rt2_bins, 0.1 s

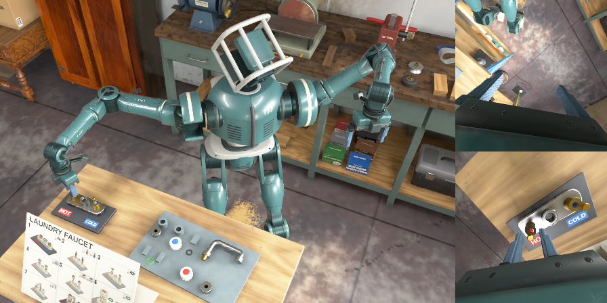R 149 -693 91, -1 0 -100, 82 58 -1, 33. L 310 354 325, 0 0 -100, 0 100 0, 110. Base. Camera 1277 -284 1384, -68 12 -72, 17 98 -1

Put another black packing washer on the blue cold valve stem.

0 131 132 140 128 128 126 179 128 128 128 128 128 128 0 128 128 128
